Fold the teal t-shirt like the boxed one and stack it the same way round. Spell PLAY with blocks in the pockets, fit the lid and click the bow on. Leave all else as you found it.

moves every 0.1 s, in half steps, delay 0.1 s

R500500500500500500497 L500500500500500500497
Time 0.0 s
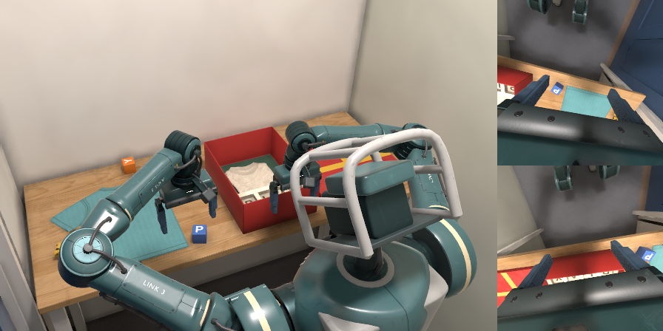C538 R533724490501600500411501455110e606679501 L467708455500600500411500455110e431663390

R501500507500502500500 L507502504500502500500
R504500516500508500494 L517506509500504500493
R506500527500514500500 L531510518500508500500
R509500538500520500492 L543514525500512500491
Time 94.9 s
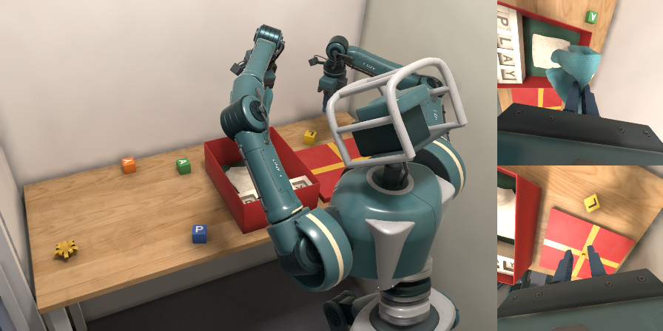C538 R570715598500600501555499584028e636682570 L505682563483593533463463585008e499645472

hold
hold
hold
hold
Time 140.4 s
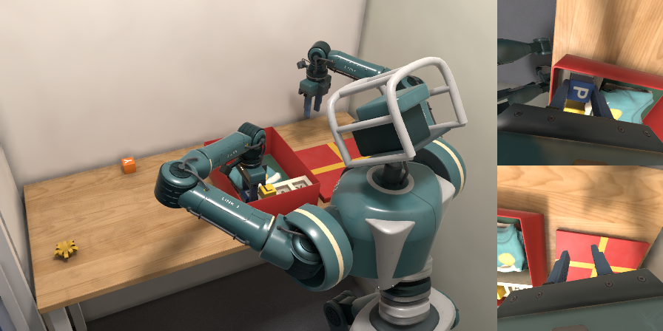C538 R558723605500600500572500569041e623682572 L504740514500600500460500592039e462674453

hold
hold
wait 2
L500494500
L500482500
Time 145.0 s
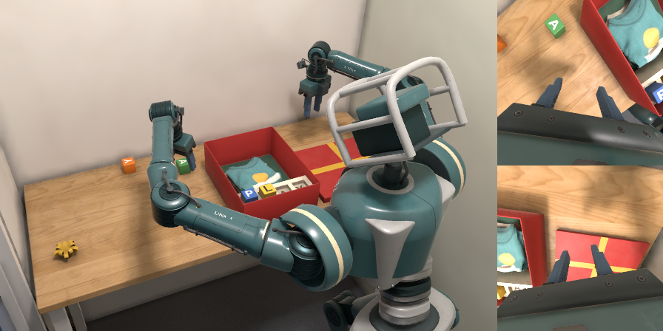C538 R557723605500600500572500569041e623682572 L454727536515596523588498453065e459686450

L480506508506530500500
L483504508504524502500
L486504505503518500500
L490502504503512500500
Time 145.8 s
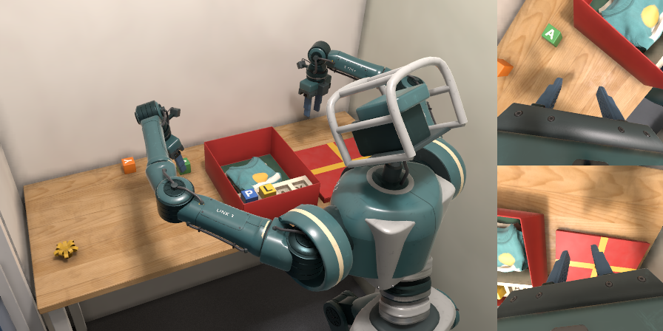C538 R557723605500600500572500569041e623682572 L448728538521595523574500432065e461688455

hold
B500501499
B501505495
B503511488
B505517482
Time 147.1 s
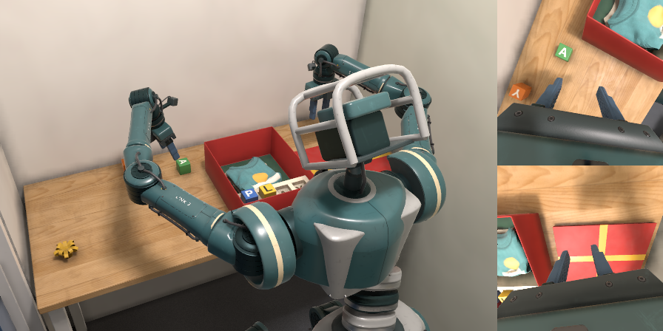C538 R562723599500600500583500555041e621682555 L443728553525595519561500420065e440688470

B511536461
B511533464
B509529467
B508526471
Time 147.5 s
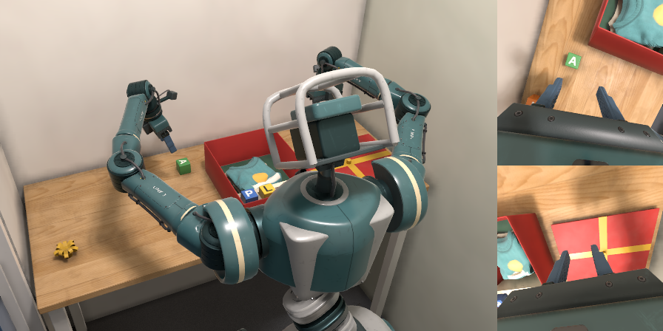C538 R564723595500600500589500545041e618682545 L440728564527595515550500414065e429688481

B506522476
B505517482
B504511488
B502506494
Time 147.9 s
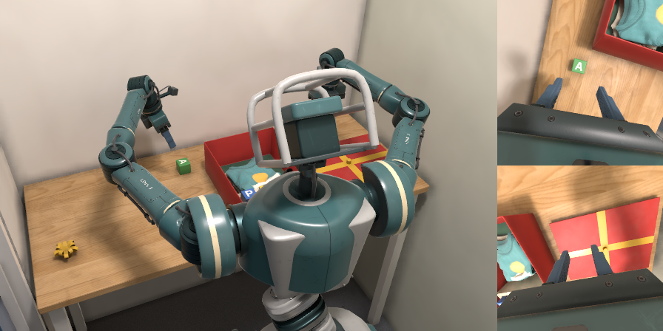C538 R566723593500600500592500539041e615682539 L440728570528595513544500410065e422688488

hold
hold
hold
hold
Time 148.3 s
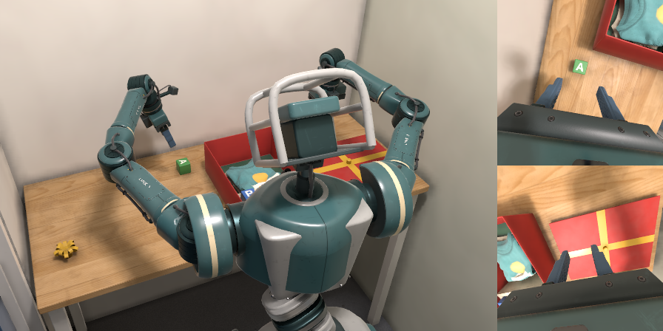C538 R566723593500600500592500538041e615682538 L440728571528595513544500410065e421688490

hold
L503508500
L506518503
L511532506
L514540509
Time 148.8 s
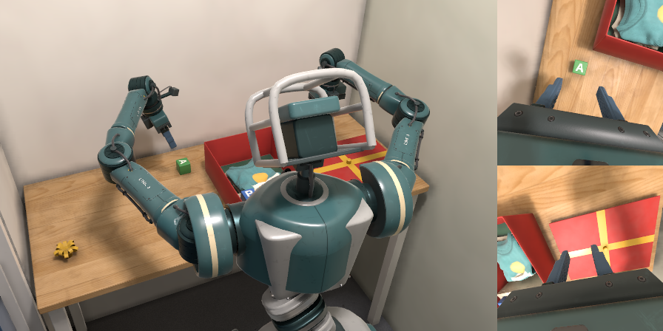C538 R566723593500600500592500538041e615682538 L440730571528595513544500410065e421689490

L518552510500502500500
L519558512500502500497
L522564512
L521562510501500501494
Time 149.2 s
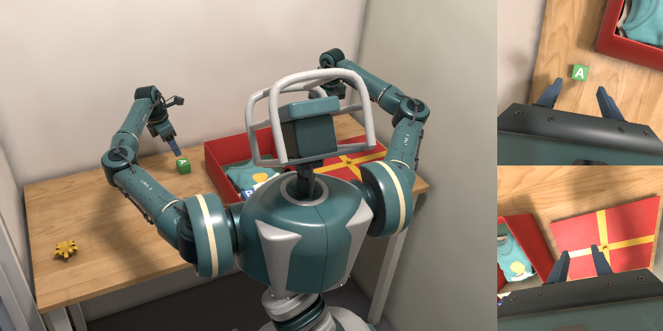C538 R566723593500600500592500538041e615682538 L443738573528595513543500410065e422693491

L520558509
L514550509500500500497
L513544507
L511536506
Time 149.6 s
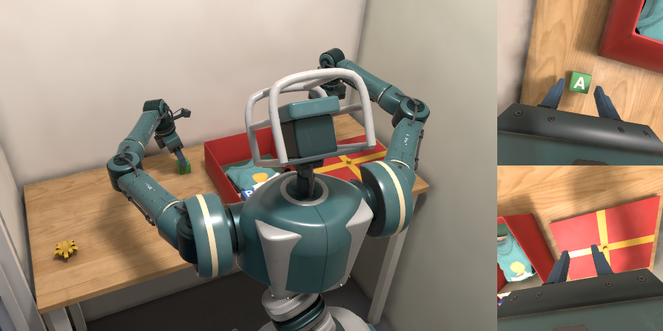C538 R566723593500600500592500538041e615682538 L448752575528595513543500410056e424699493

L508526503
L504518502
hold
hold
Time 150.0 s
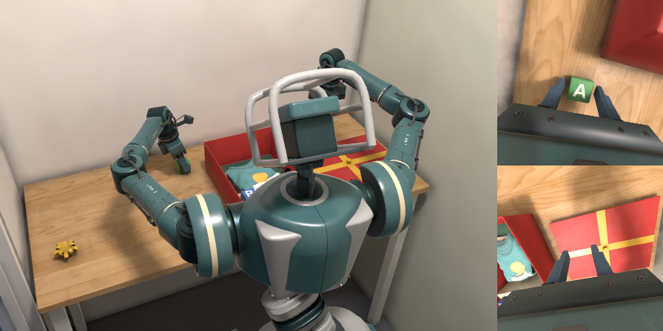C538 R566723593500600500592500538041e615682538 L450757576528595513543500410056e426702494

L500500500
L500500500500500500493
hold
L500500500500500500493
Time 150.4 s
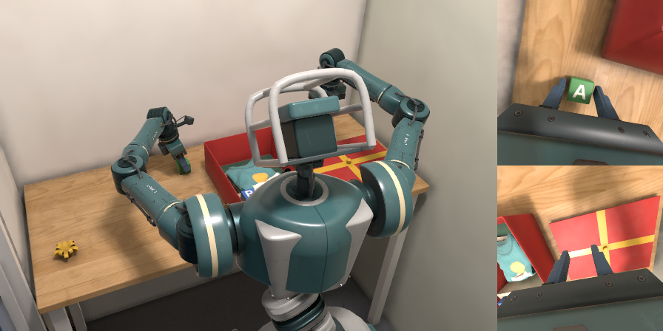C538 R566723593500600500592500538041e615682538 L450758576528595513543500410052e426702494

L500500500500500500493
L500500500500500500493
L500500500500500500493
hold
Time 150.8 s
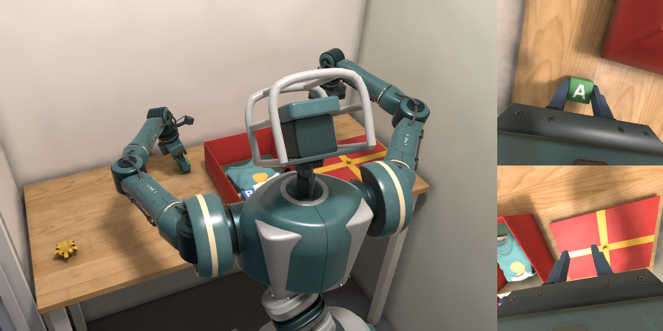C538 R566723593500600500592500538041e615682538 L450758576528595513543500410039e426702494

hold
L500500500500500500493
L500500500500500500504
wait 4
L500488500
L499474499500498500500
L496456498
L496442498500496500500
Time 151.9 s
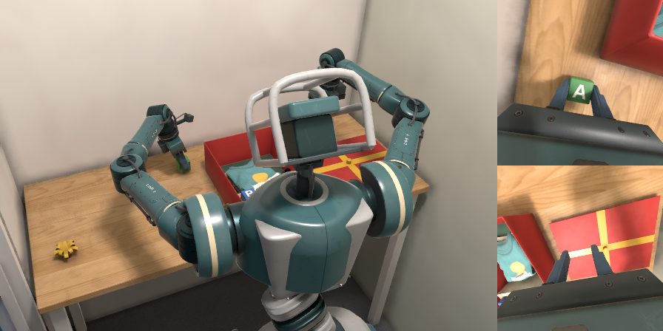C538 R566723593500600500592500538041e615682538 L450756576528595513543500410039e425701494

L496426498500494500500
L499414496500490500500
L507410490500486500500
L517412486500482500500
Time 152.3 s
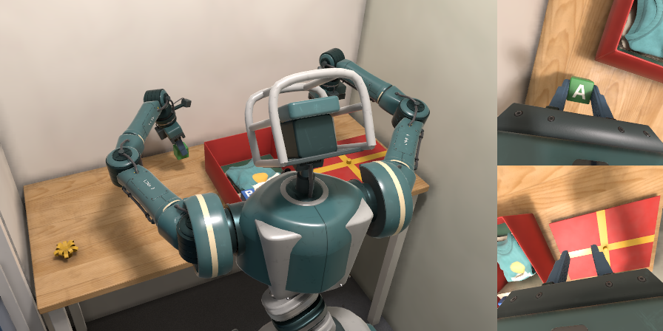C538 R566723593500600500592500538041e615682538 L449741575527595515547500412039e424694493

L532420481500476500500
L543428476500470500500
L555442470500466500500
L562452466500462500500
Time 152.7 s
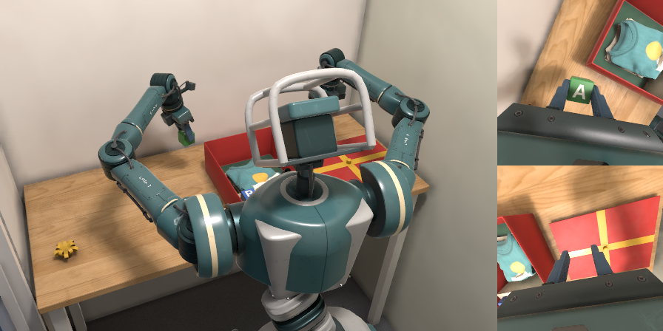C538 R566723593500600500592500538041e615682538 L455725571524595519561500421039e422686490

L569470462499462499500e492470483
L570484461499462499500
L573496458499462499500
L575500460501462499500
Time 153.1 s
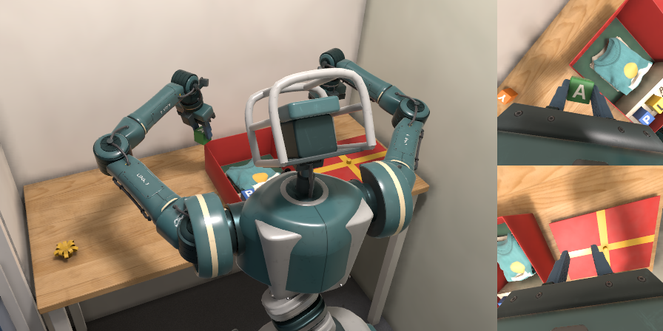C538 R566723593500600500592500538041e615682538 L470717562517595525582500443039e420680487

L576502458501460499500
L575500457500462500500
L576502455499462499500
L575500457499462499500
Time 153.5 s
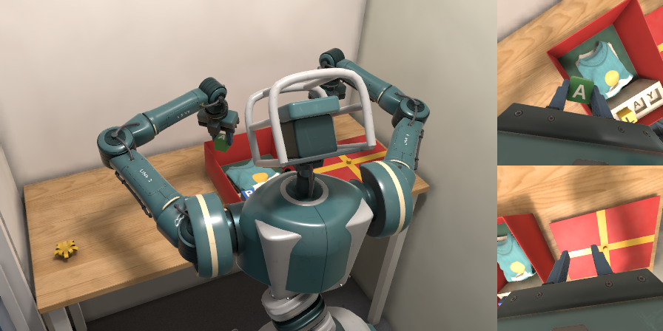C538 R566723593500600500592500538041e615682538 L484718554511595529593500464039e423676488

L575502457500462500500
L576500455500460500500
L576502455499462499500
L573500455499462499500
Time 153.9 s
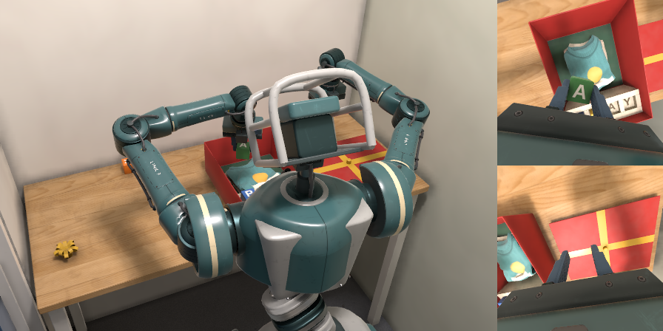C538 R566723593500600500592500538041e615682538 L501718544502595531600500495039e431671493

L573502455500462500500
L576502455501462499500
L576506455500462497500
L572510457499464499500e580474518
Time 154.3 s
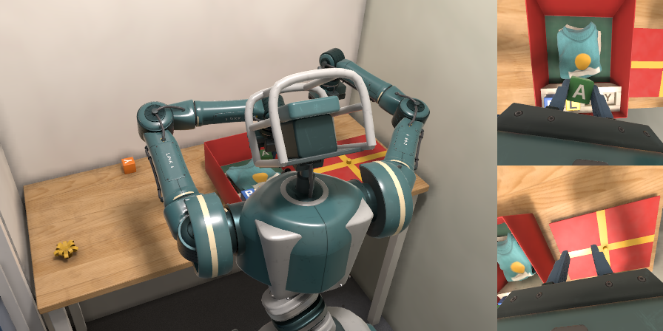C538 R566723593500600500592500538041e615682538 L517719534494595531598500521039e445665499

L562524464500472500500e570486516
L549538473500480500500
L527546485
L516544493
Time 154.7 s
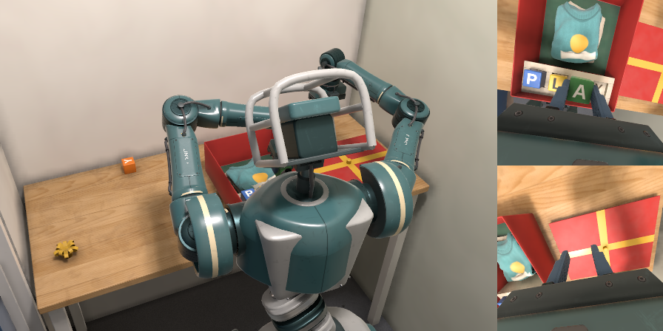C538 R566723593500600500592500538041e615682538 L528724527488595528592500539039e460663502

L507534496
L506524497
L503514500
hold
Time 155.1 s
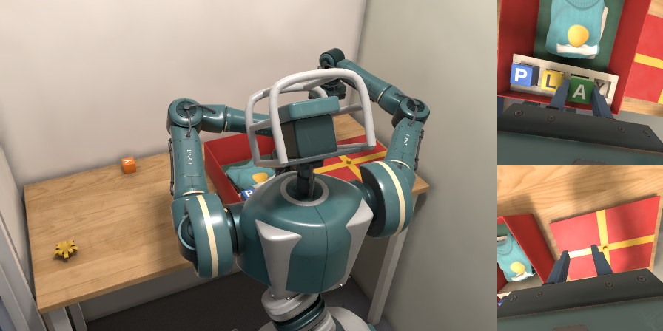C538 R566723593500600500592500538041e615682538 L530731526488595528592500539039e462666504

L500500500
L500498500500498500500
hold
hold
hold
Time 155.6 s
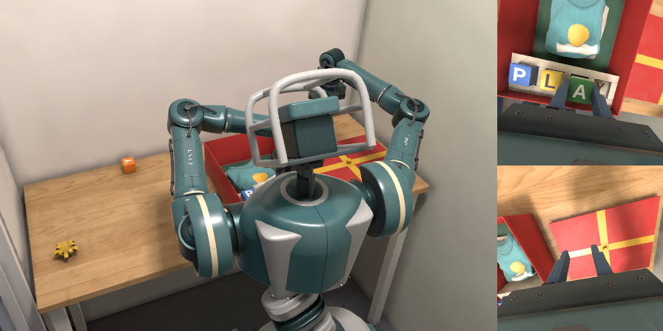C538 R566723593500600500592500538041e615682538 L530731527488595528592500540039e463666505

L499504499
L499510499
L499512501
L499512501500498500500
L500512500
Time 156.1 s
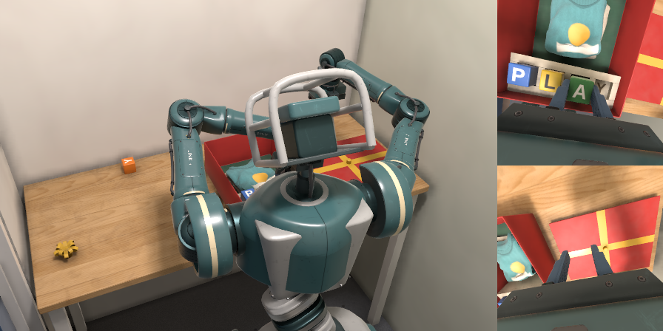C538 R566723593500600500592500538041e615682538 L530733526488595528592500540039e462667505

L501512499
L500512500
L500512500
L500512500
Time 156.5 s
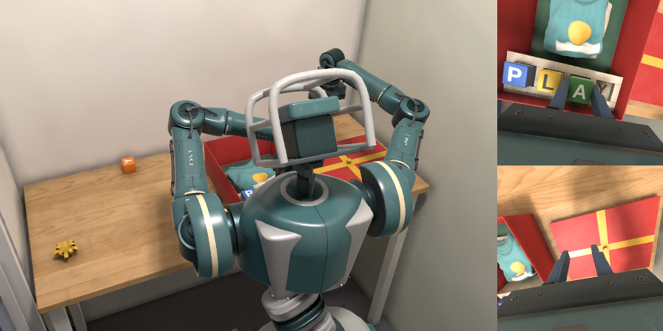C538 R566723593500600500592500538041e615682538 L530735526488595528591500540039e463668505

L500512500
L500512500
L500512500
L500512500
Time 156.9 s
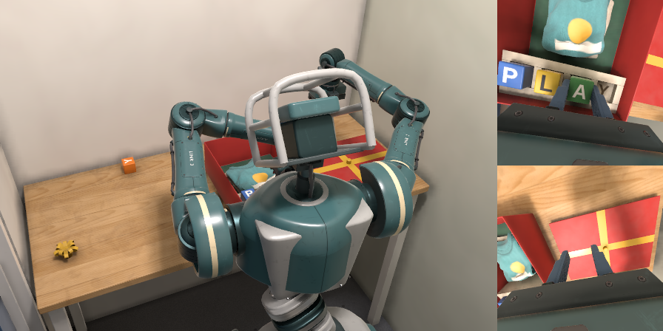C538 R566723593500600500592500538041e615682538 L529738527488595528591500540039e463669506

L500512500
L500512500
L500512500
L500500500
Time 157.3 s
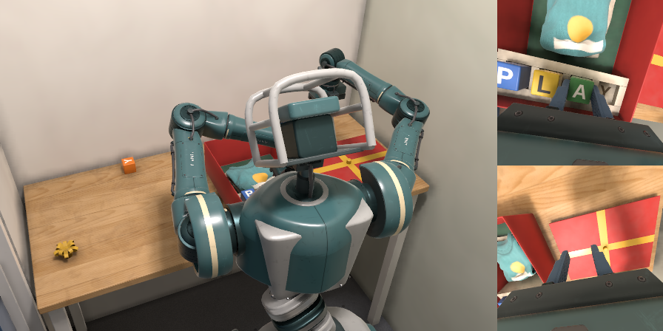C538 R566723593500600500592500538041e615682538 L529740527488595528591500540039e463670506

hold
hold
hold
hold
hold
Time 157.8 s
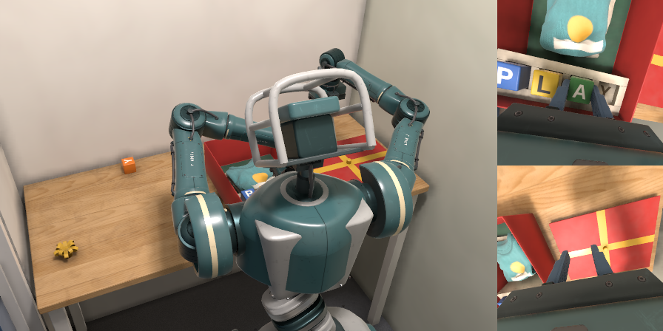C538 R566723593500600500592500538041e615682538 L529740527488595528591500540039e463670506

L500500500500500500510
L500500500500500500506
hold
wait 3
L500496500
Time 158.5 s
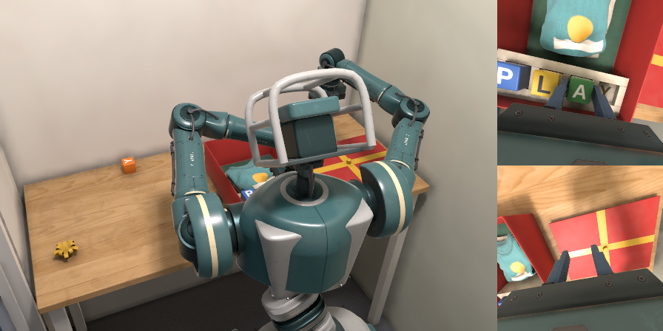C538 R566723593500600500592500538041e615682538 L529740527488595528591500540045e463670506

L500484500
L500470500
L500452500
L496438501
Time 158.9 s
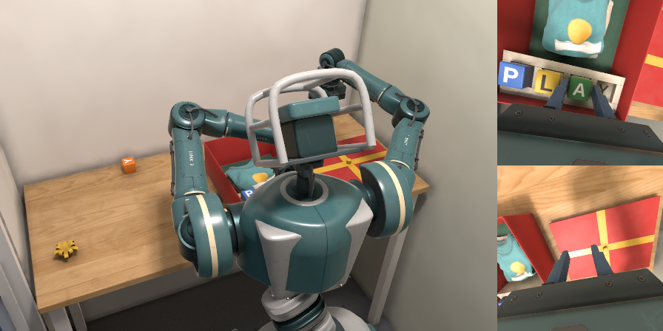C538 R566723593500600500592500538041e615682538 L530736526488595528591500540045e463669506

L474432508503500500500
L450438514503500500503
L424458522504500502500
L410482527503500503500
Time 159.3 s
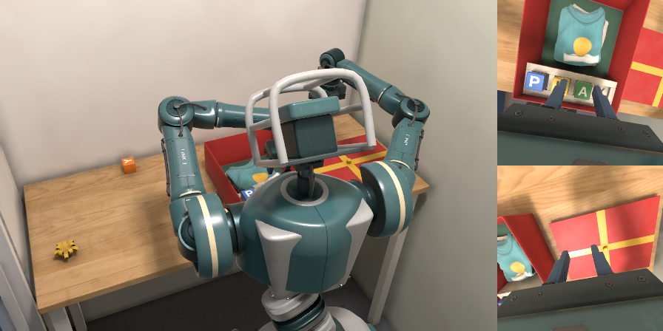C538 R566723593500600500592500538041e615682538 L523723529488595530591499540048e457663502

L403496528504500504500
L400498528504500504504
L402496530506500503500
L402494530504500502500
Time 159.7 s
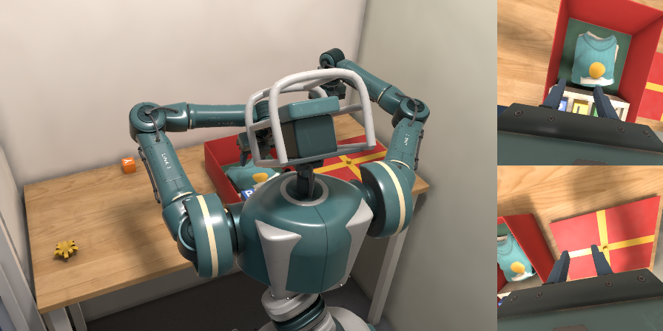C538 R566723593500600500592500538041e615682538 L505721534486594532592500540052e441664496

L402496530504500502500
L403496528506500503504
L402496530
L402494530504500504500e448514453
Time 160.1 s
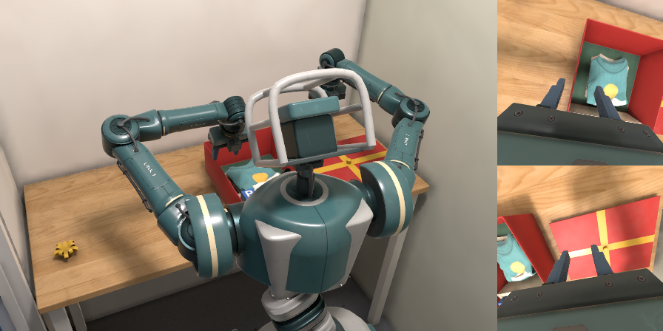C538 R566723593500600500592500538041e615682538 L485721540485592536592499540056e426667487

L400496528506500503500e455510452
L402500527506500503503
L403506526504498502500
L403512526504498502500
